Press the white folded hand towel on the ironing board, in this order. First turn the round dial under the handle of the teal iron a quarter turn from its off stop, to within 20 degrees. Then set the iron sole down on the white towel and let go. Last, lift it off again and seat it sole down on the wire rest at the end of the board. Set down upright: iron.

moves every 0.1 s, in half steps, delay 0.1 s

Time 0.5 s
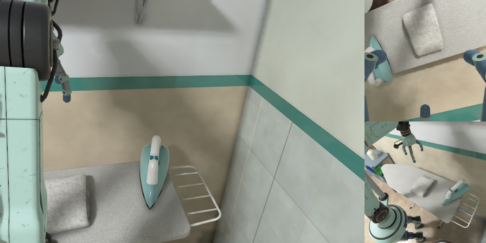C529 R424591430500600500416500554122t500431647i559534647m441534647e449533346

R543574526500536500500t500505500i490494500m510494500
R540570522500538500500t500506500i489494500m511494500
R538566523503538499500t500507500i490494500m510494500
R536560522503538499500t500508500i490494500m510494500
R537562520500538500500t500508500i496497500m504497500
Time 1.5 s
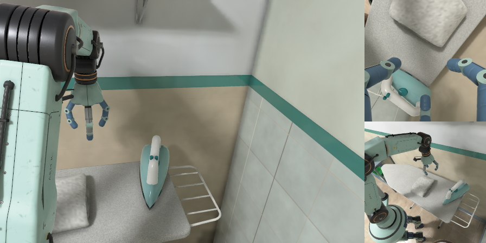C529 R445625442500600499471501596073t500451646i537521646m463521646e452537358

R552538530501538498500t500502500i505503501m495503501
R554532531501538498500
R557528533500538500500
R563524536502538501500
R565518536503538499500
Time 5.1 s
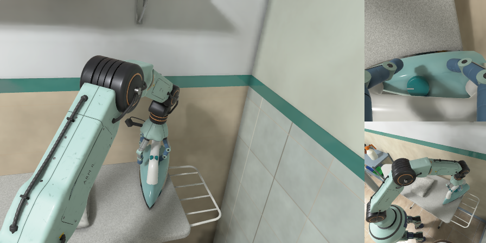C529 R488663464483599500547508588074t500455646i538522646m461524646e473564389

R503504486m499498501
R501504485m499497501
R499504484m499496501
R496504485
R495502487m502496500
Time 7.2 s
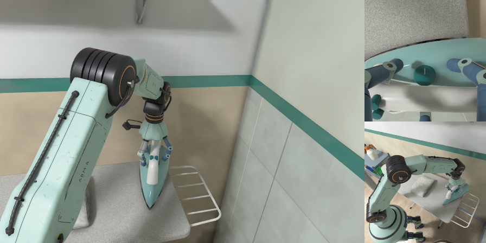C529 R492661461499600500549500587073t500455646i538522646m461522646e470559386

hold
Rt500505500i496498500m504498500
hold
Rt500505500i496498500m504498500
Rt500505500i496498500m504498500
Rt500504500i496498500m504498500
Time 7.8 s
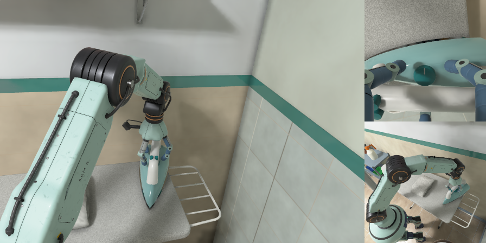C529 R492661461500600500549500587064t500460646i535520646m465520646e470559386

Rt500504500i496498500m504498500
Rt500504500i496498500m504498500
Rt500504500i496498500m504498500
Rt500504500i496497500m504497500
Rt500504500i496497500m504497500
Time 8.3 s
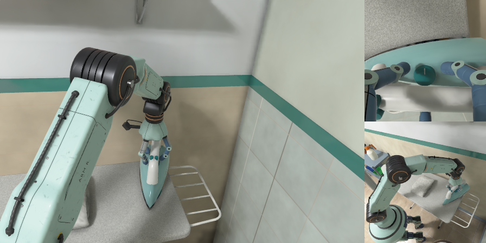C529 R492661461500600500549500587051t500467646i529517646m471517646e470559386

Rt500504500i496498500m504498500
Rt500504500i496498500m504498500
Rt500504500i496498500m504498500
Rt500504500i496498500m504498500
Rt500504500i496498500m504498500
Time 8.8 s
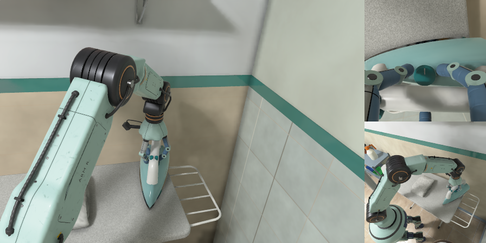C529 R492661461500600500549500587038t500473646i523514646m476514646e470559386

Rt500504500i496498500m504498500
Rt500504500i496497500m504498500
Rt500504500i496497500m504497500
Rt500504500i496497500m504497500
Rt500504500i496498500m504497500
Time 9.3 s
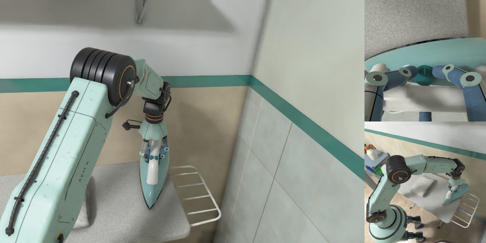C529 R492661461500600500549500587025t500479646i518510646m482510647e470559386

Rt500504500i496498500m504498500
Rt500504500i496498500m504498500
Rt500504500i496498500m504498500
Rt500504500i496498500m504498500
Rt500504500i496497500m505497500
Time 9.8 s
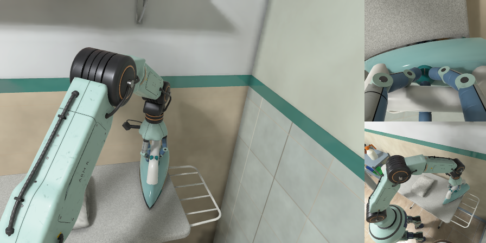C529 R492661461500600500549500587013t500485646i512507647m487507647e470559386

Rt500504500i496497500m505497500
Rt500504501i495497500m500500499
R500500500t500504500i495498500m500500499
Rt500505500i495498500
Rt500502499i498499499m502499499
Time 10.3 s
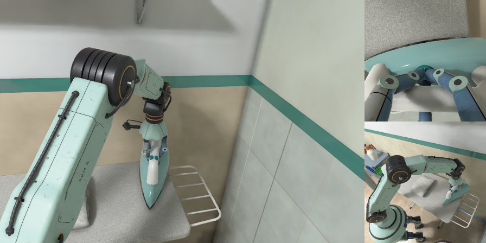C529 R492661461499600500549500587004t500491647i506504647m489506647e470559386

Rt500511493i486491490m515491491
Rt500519487i477486480m525486482
Rt500519488m524486483
Ri478486481m523487483
Rt500521486i475484477m525486480
Rt500519487i477485479m524487482
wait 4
R498494499t500522485i474484475m527485478
Rt500525483i471482472m530484475
Rt500527480i469480467m532482470
hold
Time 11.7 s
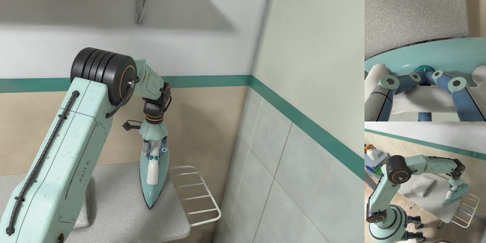C529 R492661461499600500549500587000t500494645i503503645m493503644e470559386

hold
R500484500m532482471
R500472500
R498456499
R497442496
R490422493
R479418488
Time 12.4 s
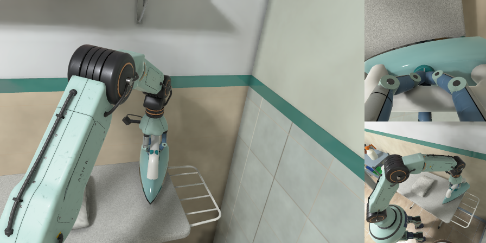C529 R492656461499600500549500587000t500494645i503503645m493503644e469557384

R464434478499498497500
R448452470
R430470461498494499500
R418484453499490502500
R411490449499488502500
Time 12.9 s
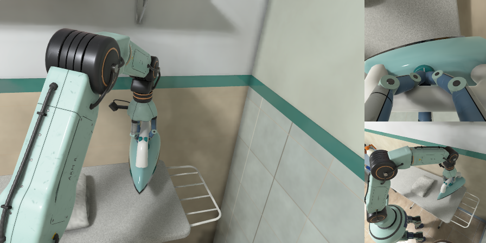C529 R480641455500600500547500588000t500494645i503503645m493503644e463547374

R411492449498488499500
R413492450498488499500
R412492452500486500500
R411492449500486500500
R411492449499486502500
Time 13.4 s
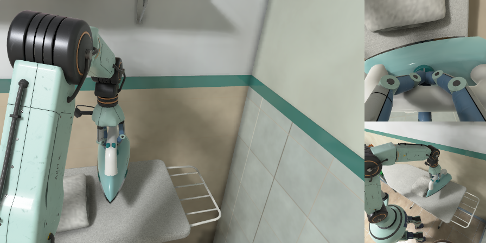C529 R459640443500600500538500593000t500494645i503503645m493503644e455539363

R413492450497488501500
R413492450498488499500
R418492453500490500500
R423494457499492502500
R437506464
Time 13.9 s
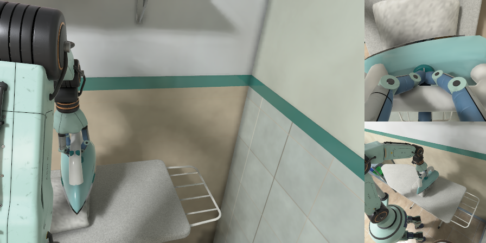C529 R433640429501600501526499597000t500494645i503503645m493503644e449535354

R454518475
R474522485
R487524494
R495520497
R498514499
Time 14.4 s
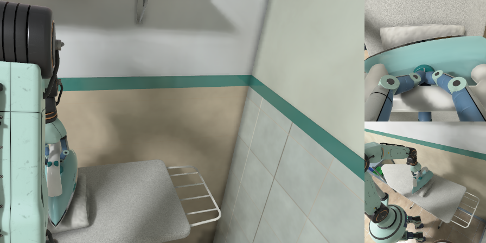C529 R421646423500600500524500597000t500494645i503503645m493503644e447535354

R501508498
hold
hold
hold
R500492500
hold
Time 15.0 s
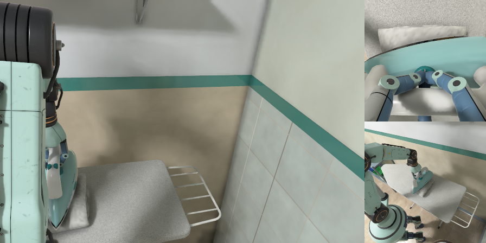C529 R421648422500600500524500597000t500494645i503503645m493502644e446536355

R500496500
hold
R500492500
hold
Rt500526480i469481467m531483471
Rt500525480i469482468m530483471
hold
Rt500524480i470483468m529484471
Rt500523480
Ri471484469m528484472
R501500498t500522482i472485470m527484473
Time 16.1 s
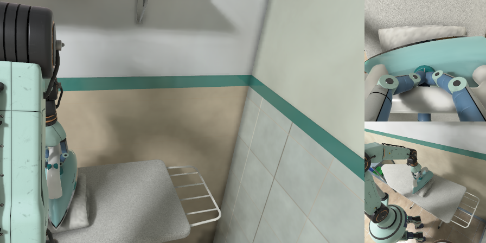C529 R421648423500600500524500597000t500494644i503503644m493502643e446536355

Rt500511489i482491481m517490483
Rt500486500i508507499m492504499
Rt500468503i531519504m471516504
Rt500466505i534521506m467519506
Rt500475503i526515505m474516505
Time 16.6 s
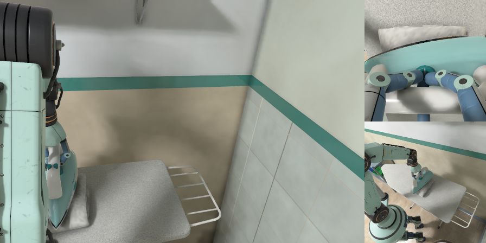C529 R421648423500600500524500597004t500488642i505505641m490502641e446536355

Rt500491501i512506501m490507501
Ri503500500m500502500
Rt500501500
Rt500502500i499498499m503500500
Rt500502500
Rt500502500m502500500
Ri500499500
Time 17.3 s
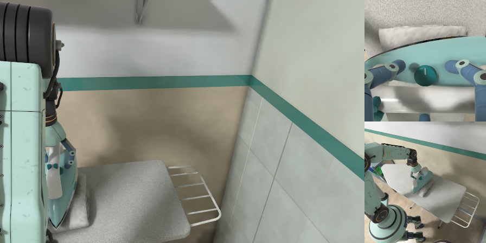C529 R421648422500600500524500597066t500459646i535522647m464520647e446536355

Ri500499500
Rm501500500
Rt500501500i499499500
Rm502500500
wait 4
R500502500
hold
hold
hold
R500502500500498500500t500504500i496497500m504497500
R499502502500496500500
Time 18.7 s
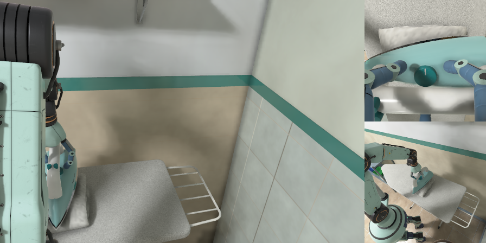C529 R421648422500600500524500597062t500461646i534520647m467520647e446536355

R499496502500496500500t500504500i496497500m504497500
R499490502500496500500t500504500i496498500m505497500
Rt500504500i496498500m505497500
Rt500504500i495498500m505497500
Rt500504500i496498500m505497500
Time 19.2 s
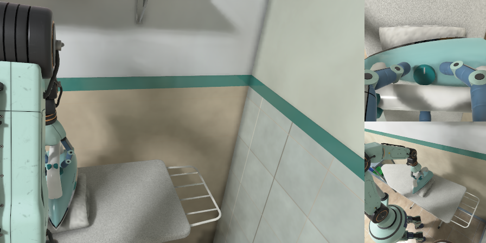C529 R421647423500600500521500598048t500467646i528516647m473515647e446536355

Rt500504500i496497500m505497500
Rt500504500i496497500m505497500
Rt500504500i496497500m505497500
Rt500504500i495498500m505497500
Rt500504501i495498500m505497500
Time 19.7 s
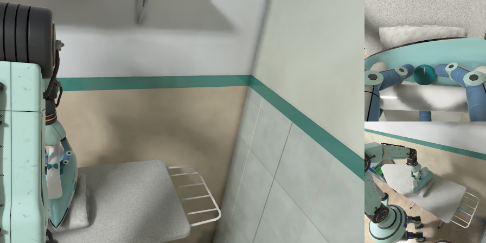C529 R421647423500600500521500598034t500473646i522512647m480511647e446536355

Rt500504501i495498500m505497500
Rt500505500i496497500m505497500
Rt500506500i496497500m505497500
Rt500506500i496497500m505497500
Rt500505500i495497500m505497500
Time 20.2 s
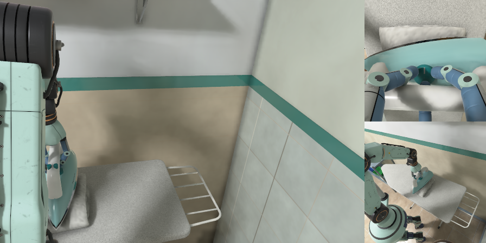C529 R421647423500600500521500598019t500481647i516509647m487507647e446536355

Rt500506500i495497500m505497500
Rt500506500i495497500m501500499
Rt500506500i495497500
Rt500506500i495497500
Rt500507499i495497499
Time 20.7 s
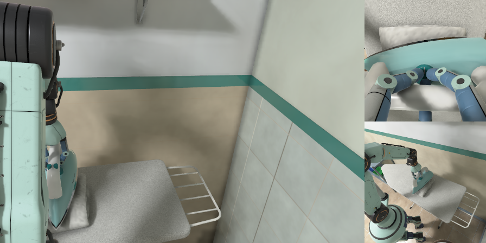C529 R421647423500600500521500598006t500489647i509505647m490506647e446536355

Rt500506497i493496496m508495496
Rt500517489i480488484m522487485
Rt500526480i469482470m533481472
Rt500529478i468481466m534480468
hold
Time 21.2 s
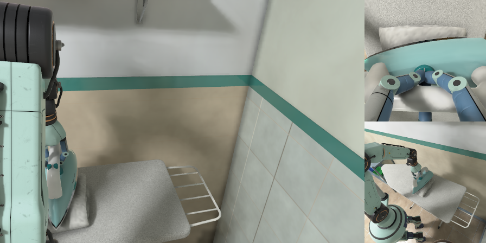C529 R421647423500600500521500598000t500493646i503503645m493504645e446536355

Ri469481468
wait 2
R500486500
R502474501
R512462504
R523456507
R543458512
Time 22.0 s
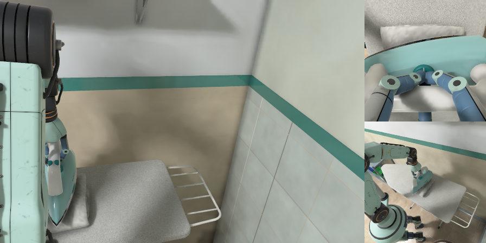C529 R422644423500600500521500598000t500494645i503503645m493503644e447535353

R560472519
R577488525
R590498529
R594500531
R594500531501502498500
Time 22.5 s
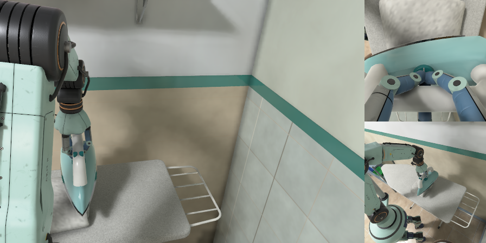C529 R437640428499600500521501598000t500494645i503503645m493503644e451535353

R596500532
R596498532502502496500
R594500531
R595500529499502497500
R597500530499502497500
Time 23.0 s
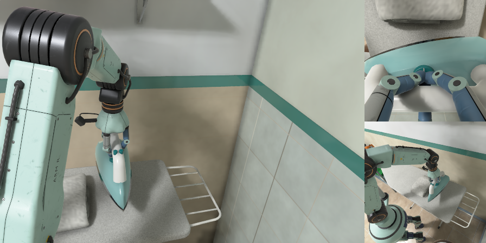C529 R465642437499600500522500597000t500494645i503503645m493503644e457538360

R596500532501502498500
R596500532502502496500
R594498531502502496500
R596498532501502498500
R594500531501502498500
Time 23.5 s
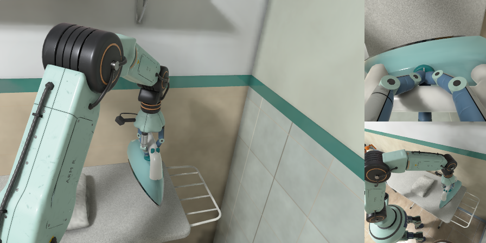C529 R492644446499600500524500597000t500494645i503503645m493503644e467545370

R596500532
R594500531501502498500
R590504529
R589512528
R575526524
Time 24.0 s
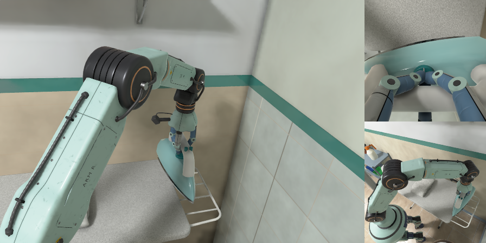C529 R517646455498600500526501597000t500494645i503503645m493503644e480557381

R556540519
R532550512
R517554506
R506544501
R501532498
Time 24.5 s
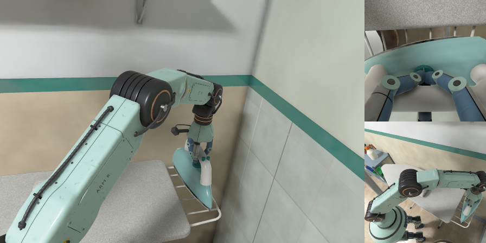C529 R531659459499600500526501597000t500494645i503503645m493503644e488571388

R498518499
R498514499
R498504499
R498498499499500497500
hold
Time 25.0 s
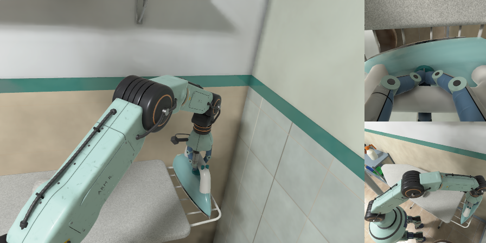C529 R531666459499600500526500597000t500494645i503503645m493503644e489573389

hold
R500492500
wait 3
R498500499t500527480m532482470
Rt500517487i478486479m524487480
Rt500490498i505502497m497502497
Rt500465501i530517502m472517502
Rt500465502i535521503m466520503
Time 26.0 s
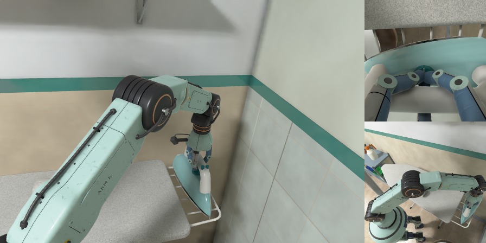C529 R531666459500600500526500597001t500489644i505503643m491504643e489573389

Rt500470502i530518504m468519503
Rt500487500m485509500
Rt500496500i506503500m496503500
Rm501500500
R500494500t500501500m502499500
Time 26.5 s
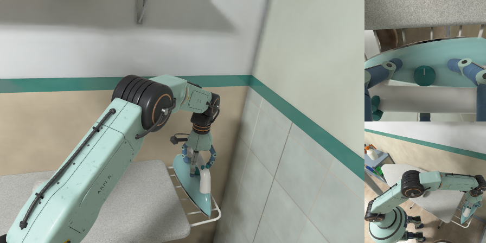C529 R531666459500600500526500597076t500454646i539523647m459523646e489573389

R502486501
R502476501
R501466498
R499446497i500499500
R499428497
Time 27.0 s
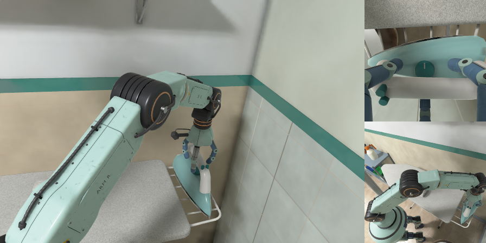C529 R531661459500600500526500597075t500455647i539523647m461522646e488571388

R494426490
R488430479
R477440462
R467452446
R462458437
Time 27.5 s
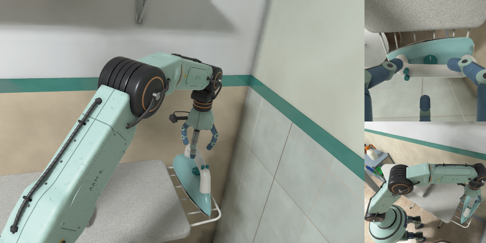C529 R528642453500600500526500597075t500455647i539522647m461522646e484561381

R464464438
R470474452
R480482468
R490492484
R496496494
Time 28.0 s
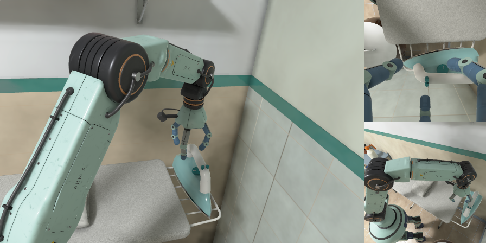C529 R520634440500600500526500597075t500455647i539522647m461522646e477547369

hold
hold
hold
hold
hold
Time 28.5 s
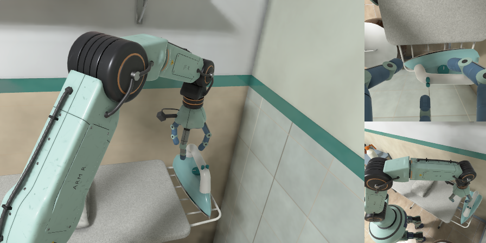C529 R520634440500600500526500597075t500455647i539522647m461522646e476547368

hold
hold
hold
